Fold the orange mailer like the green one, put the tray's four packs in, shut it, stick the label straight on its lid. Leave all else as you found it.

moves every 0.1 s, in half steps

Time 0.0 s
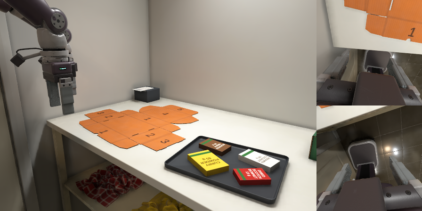C516 R430547408499600500566501425094e397452361 L404553493500600500566500425094e358462452

R499498499 L499498499
R499494499 L499494499
R499486499e500486500 L499484499e500486500
R499472499e501472501 L499472499e500472500
R499460499e500460500 L499460499e500460500
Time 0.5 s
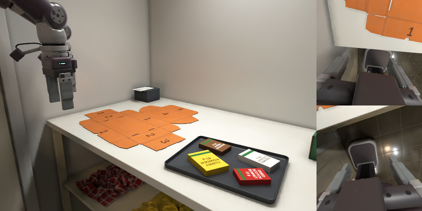C516 R430543408499600500566501425094e397449361 L404548493500600500566500425094e358459452

R499450499e497458497 L499450499e499456499
R499448499e497456497 L499446499e497456497
R497454497e499458499 L499452499e499458499
R499458499e500458500 L499456499e500458500
R499458499e500458500 L499458499e500458500
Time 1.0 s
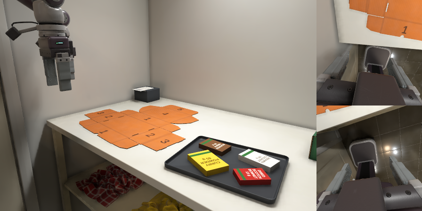C516 R430530408499600500566501425094e396438360 L404535493500600500566500425094e358448451

R499458499e500458500 L499458499e500458500
R499458499e500458500 L499458499e500460500
R499456499e500458500 L499456499e500458500
R499456499e500458500 L499454499e500456500
R499456499e500456500 L500456497e500458500
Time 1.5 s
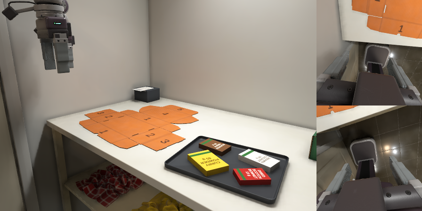C516 R430518408499600500566501425094e396426360 L404524493500600500566500425094e358436451

R499458499e500456500 L498458496e500460500
R500458497e500458500 L499458499e500460500
R500464497e501460501 L499464499e501460501
R499474499e503464506 L499474499e503466503
R497488497e503480503 L499486499
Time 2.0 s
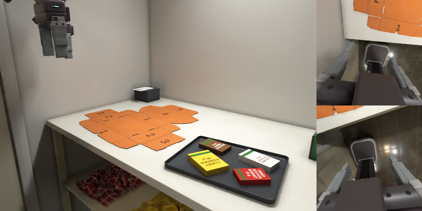C516 R430510408499600500566501425094e397415361 L404515493500600500566500425094e358426452

R497496497
L499498499
hold
hold
hold
B504494506
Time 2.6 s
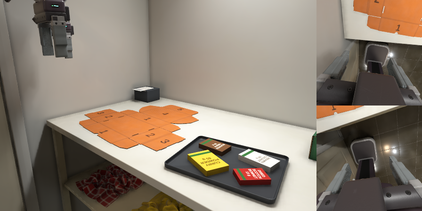C516 R430510408499600500566501425094e397415361 L404515493500600500566500425094e358425452

B511484518
B520472531
B528462542
B533456550
B536452554
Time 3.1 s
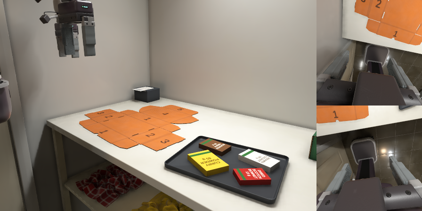C516 R448510415499600500576501435094e417415363 L409515495500600500576500435094e369425449

B536452554
B533456550
B528463543
B520473531
B511484518
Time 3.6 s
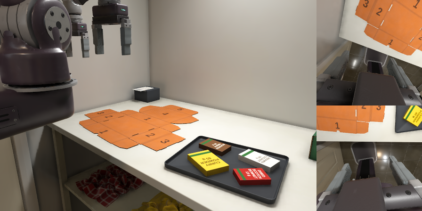C516 R466510426499600500585501448094e445415370 L416516500500600500585500448094e383425446

hold
hold
hold
hold
hold
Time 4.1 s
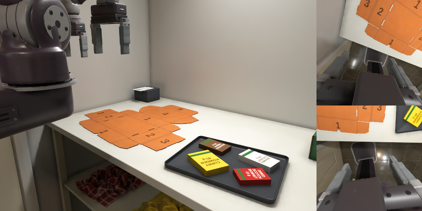C516 R465510426499600500586500448094e447415371 L414515500500600500586500448094e383425446

hold
R499498498
hold
hold
hold
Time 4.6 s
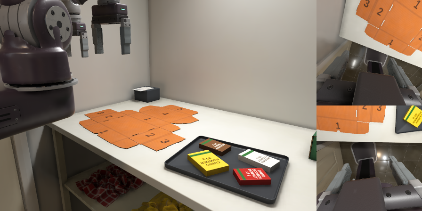C516 R465510426499600500586501448094e447415371 L414515500500600500586500448094e384425446

E503505
E511517
E519529
E519529
hold
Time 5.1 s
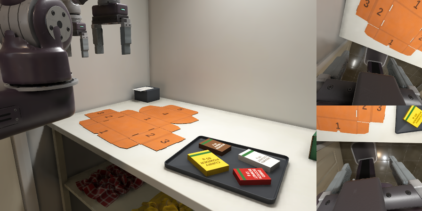C516 R465510426499600500586501448094e447415371 L415515500500600500586500448094e384425446

hold
hold
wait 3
R499500498 L499500498
R506506504 L504506505502502499500
R516516510502502499497 L508514514505502496497
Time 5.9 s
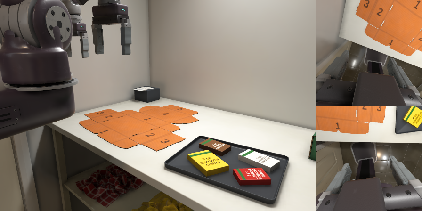C516 R466510427499600500586501448094e447415372 L415516500500600501585500448094e384426447

R532534523502506499500 L519528527508504494500
R547550536503508497490 L527542540511506491488
R562564549505510496500 L536556554515510489500
R569574554505510496486 L542566562516510486487
R574578556505510496500 L546570567518512485500
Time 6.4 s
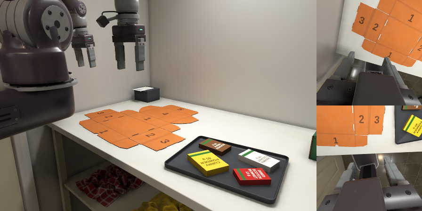C516 R479525437501600502581500442067e457421389 L423529512509599510582498442068e389433456

R574578556506512495487 L543568566519512485486
R574578556506512495500 L543566564519510485500
R576578555506512493486 L544568563519510485486
R577578557506512493500 L545568565519512485500
R574576556506512495486 L545566565519512485487
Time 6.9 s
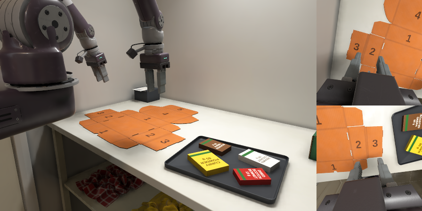C516 R499546453505600505575500433040e472438409 L435548530524594524575498434040e395450468

R574578556506510495500 L543568566519512485500
R571576555506510495487 L543566564519510485486
R564566550506510495500 L537556558518508487500
R557556542506508493494 L532548547515508489494
R539538528504506494500 L523532531511506491500
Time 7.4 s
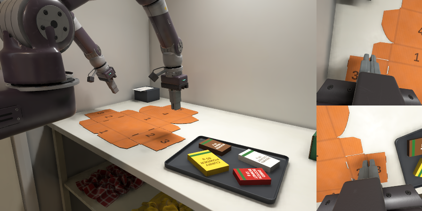C516 R517565467508599508568500427004e484460420 L446564546537587534568500427004e398471477

R523522516503504497495 L513518518508504494495
R510506507504502498500 L506506508
R503500501
hold
hold
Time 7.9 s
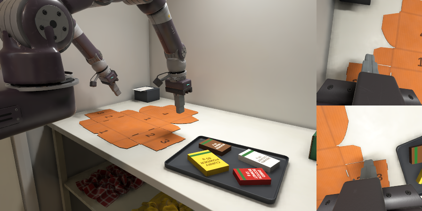C516 R520569469510599509567500426000e485464422 L448567549539585536567501426000e399476478

hold
hold
L497496497
R498496496
hold
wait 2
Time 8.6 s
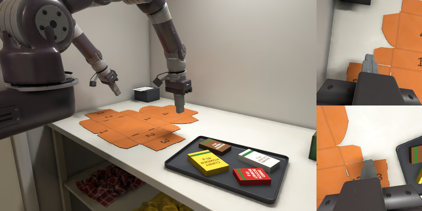C516 R520568469510599509567500426000e485464422 L448567549539585536567501426000e398476478

R497508499 L499506498
R496520500 L499518498
R496540500 L497538499499500498500
R496556500 L496554500
R493564499 L496562500
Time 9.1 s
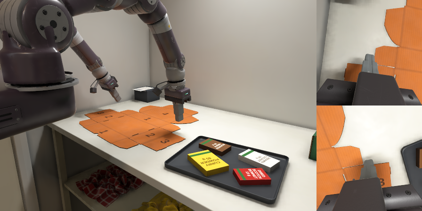C516 R519579469510599509567500426000e486470424 L447577549540585536567500426000e398483479

R493562499 L497560499
R495550498 L497548497
R495536498 L498534496
R497524497 L498522496
R497514499 L498516496500500500500
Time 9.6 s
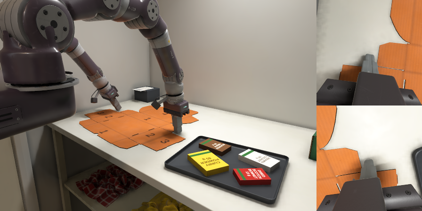C516 R518590469510599509567500426000e487480426 L447588549540584536567500426000e399494480

R499506498
L498502496
hold
hold
R488502499498500501500 L498502486497500503500
R479502498497498503500 L495502474493498508500
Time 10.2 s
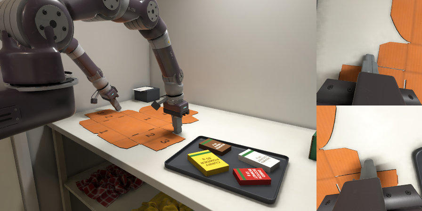C516 R517590469510599509567500426000e487480426 L447588548539585536567500426000e399495480

R475502494495494504500 L480504456486494513500
R476502487494488507500 L461504443480488518500
R477502480493484508500 L445506433475486522500
R478502477493482508500 L437506430472484526500
R478502477493482508500 L436506428470482527500
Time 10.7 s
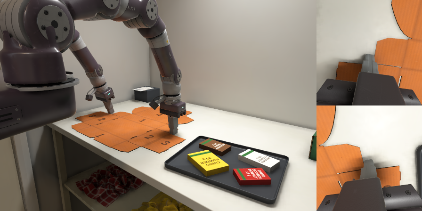C516 R513590467504600504575500434000e486479426 L438589535521595523574499433000e401484479

R479502479493482508500 L439504429471482524500
R483502481494486505500 L450504439476484520500
R484502485495488502500 L459502448481488515500
R484502485496488502500 L464502455483490512500
R487500486498490501500 L466500460486490508500
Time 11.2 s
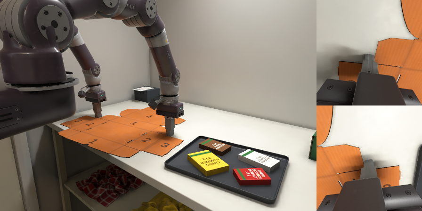C516 R509590463501600500583500444000e485478426 L425590521504600505583500444000e401478478

R496496491498492501500 L473496475490492507500
R502488495501496502500 L482488490493496503500
R490470492504498505500 L498470490496498500500
R466458483510500508500e498444490 L512460479496500495500e499484494
R429468464518502516500 L528470456493500490500
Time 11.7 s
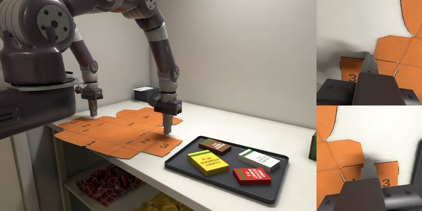C516 R505585460497600503585504447000e485471424 L423585516502600498585497447000e400473477

R399486452523504522500 L542488439492500486500
R390494447527504525500 L548498432491500484500e520484491
R393494448529504524500 L546500433490500483500
R392494446529504524500 L548500432490500483500
R386494442529504524500 L549500429489500481500
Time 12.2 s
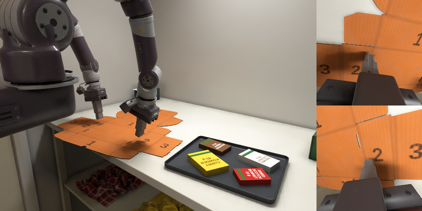C516 R478583446478594526579533448000e478463412 L435584498516598490583481448000e404469472

R386494442529504524500 L549498429489500481500
R384494443530504526500 L549498429489500481500
R387492444528504527500e475522459 L548498432490500483500
R392492446527504525500e492524486 L547500435488500483500
R411494455523504520500e502528505 L539504447491500484500
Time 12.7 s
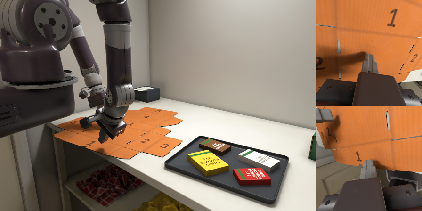C516 R448582431461578549567561457000e469468399 L448584480531593481579464451000e409469466

R433494465518502516500e508530512 L530508460492500488500
R460496481511500510500e510522513 L518516476
R483498492e509512511 L506524489498500496500
R495498498e506506508 L501524497
L497518499
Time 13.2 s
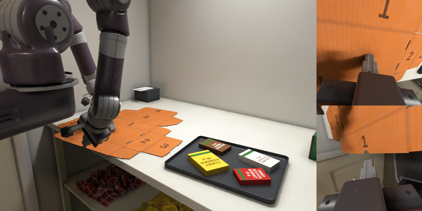C516 R439581426456570556562569462000e470472402 L453589474536590477577457452000e411474465

L497514499
hold
hold
hold
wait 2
R499500503
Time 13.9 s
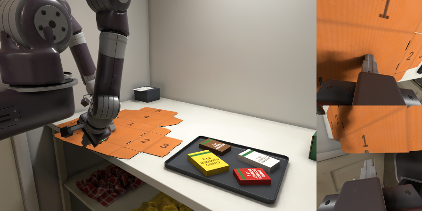C516 R439581426456570556562569462000e471472402 L453589474537590477576457452000e411474465

hold
hold
hold
R499512503e507516510
R498526505
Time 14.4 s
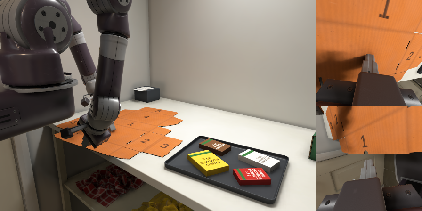C516 R439583427456570556561569462000e471474403 L453589474537590477576457452000e411474465

R495546509500502500500
R494562511
R497562517
R501546517502500499500
R504516514
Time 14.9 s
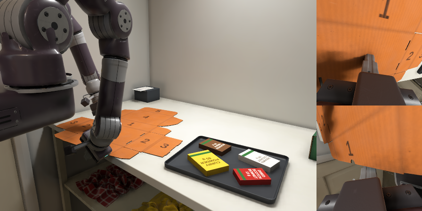C516 R438597431456569557561570463000e470488407 L453589474537590477576457452000e411474465

R504486509e502486505
R508460514
R512446521 L499514498
R519442531
R524444542
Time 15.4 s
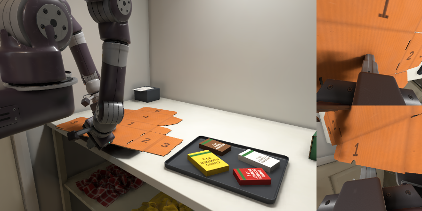C516 R441586434456570556561569462000e470478407 L453589475537590478577457452000e411474465

R530452552
R535460557
R536464559
R532470551
R530484546
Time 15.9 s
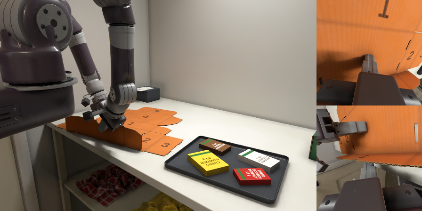C516 R448577446456570556561569462000e471468408 L453589475537590478577457452000e411474465

R526502539
R520510530500502500500
R514512522
R507506510
R499498498
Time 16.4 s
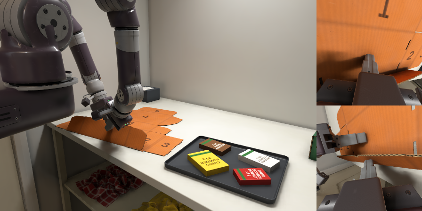C516 R452579453456570556561570462000e473470411 L453589475537590478577457452000e411474465

R489490481
R481488467
R471502456
R471518447
R496522434
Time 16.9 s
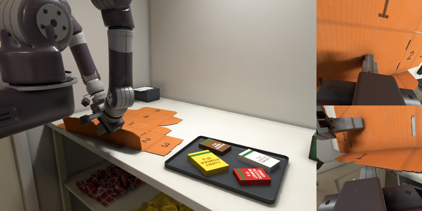C516 R447579444456570557561569462000e471470407 L453589475537590478577457452000e411474465

R527518424500502500500
R560510420499510503500
R582502421496520506500
R585496430494526507500
R576494445494528505500
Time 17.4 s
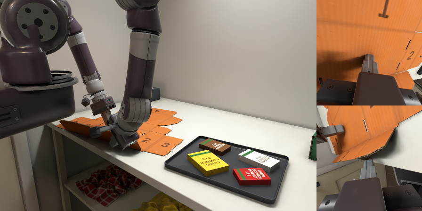C516 R464581423462569562551571452000e489472390 L453589475537590478577457452000e411474465

R555494462495520504500
R534496478496512502500
R517496490
R505498498498502501500
hold
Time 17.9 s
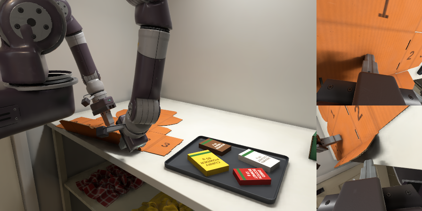C516 R471580419466570563546571447000e493471382 L453589475537590478577457452000e411474465

hold
R503508507
R509518516499498498500
R517526527
R525528541499498498500
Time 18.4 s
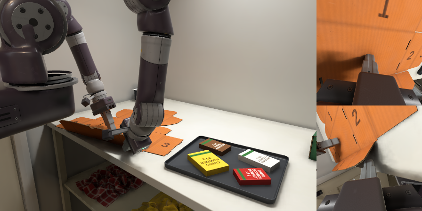C516 R474585423466570563547570447000e494474386 L453589475537590478577457452000e411474465

R531514549
R531496554497498499500
R523482560497496499500
R510478561
R490476560499498498500
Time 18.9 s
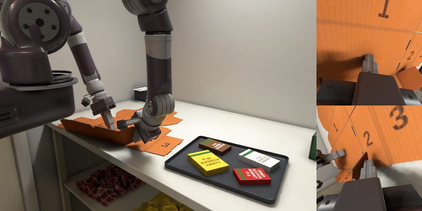C516 R479583439465572560549569447000e492474396 L453589475537590478577457452000e411474465

R473478556497496499500
R454482548493492499500
R443488535488490499500
R440498518488488497500
R445506505488488497500e467490533 Le502512499
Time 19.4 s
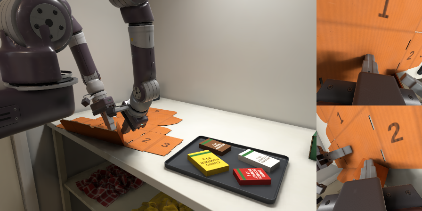C516 R466580448462578550555563445000e481468407 L453589475537590478577457452000e411474465

R453508497490492498500
R464510494495494498500
R484504494
R508496498503502501500
R532486498506506504500
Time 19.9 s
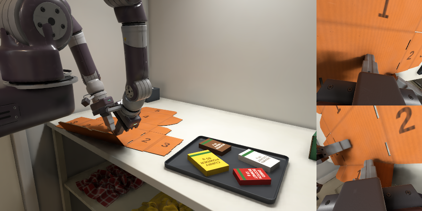C516 R462581447461579547557561445000e477467410 L453589475537590478576457452000e411474465

R551478496508508503500
R571462492510510502500
R584452492510508502500
R596454502502504495500
R598466517489498485500
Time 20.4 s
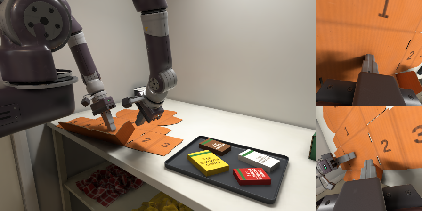C516 R484571447465577554554563445000e488462401 L453589475537590478577457452000e410474465

R587492533476488476500
R574518546464480468500
R565530552459478464500
R564530554461480463500
R563530552462480465500
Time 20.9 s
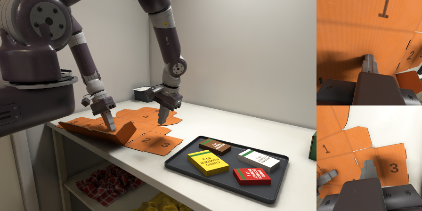C516 R503576459482596521577526442000e489462415 L453589475537590478577457452000e411474465

R561532551462480465500
R548542542471484469500
R531554530480490476500
R512550517490494487500
R502542508
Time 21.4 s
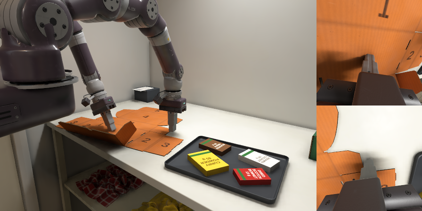C516 R512588468499600500586500449000e487479427 L453589475537590478577457452000e411474465

R497530503
R498520501
hold
hold
R495508502
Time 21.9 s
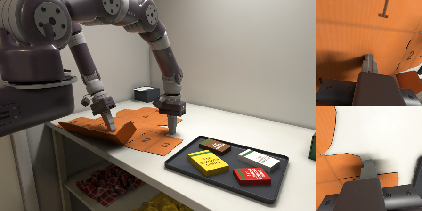C516 R512590468500600500586500449000e487483428 L453589475537590478576457452000e411474465

R491506504
R487504506
R485502507
R487498506
R491494504
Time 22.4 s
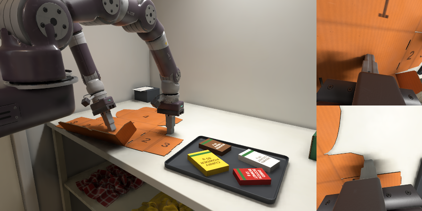C516 R510590469500600500586500449000e485482428 L453589475537590478577457452000e411474465

R495480502
R491466504
R483454510
R472448515
R453454528
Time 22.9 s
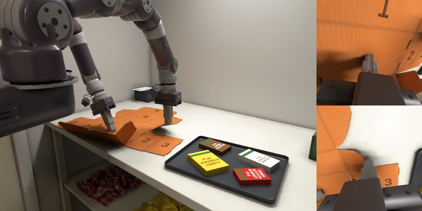C516 R507580471501600500586499449000e483474428 L453589475537590478577457452000e410474465

R435468536
R422492542
R421516545
R433524541
R444534532
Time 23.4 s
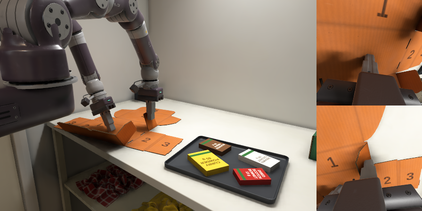C516 R489580481500600499586499449000e472475434 L453589475537590478577457453000e410474465

R462538522
R476536515
R488532508
R495524502
hold
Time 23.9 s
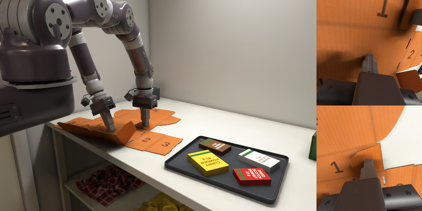C516 R484588484500600500586500449000e469483437 L453589475537590478577457453000e410474465

R504494498
R510474493
R522454486
R543442474
R556434463 L498510496502500504500
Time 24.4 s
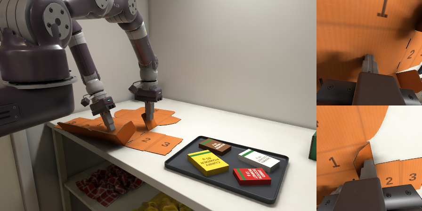C516 R491578480500600500586500449000e472475434 L453589475537590478577457453000e411474465

R542428461 L486496502507500510500
R515426467 L471478509512500521500
R490448474 L451452518519500533500
R471476480 L438428524525498539500
R451496485503500507500 L424426513522492525500
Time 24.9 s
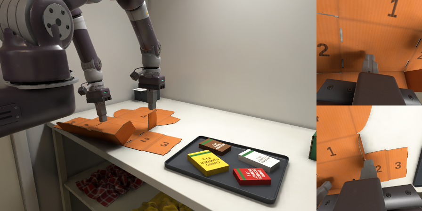C516 R491566474500600501586501449000e473460428 L442578479514599492585484449000e412461461

R438504489509500516500 L414438495517484503500
R437506492511500519500 L418458480509482485500
R447504494510500517500e498498501 L435478473503484477500e417484468
R454506497510500517500 L448490473498486472500
R453506497511500519500e503502501 L451492470497484469500e412512461
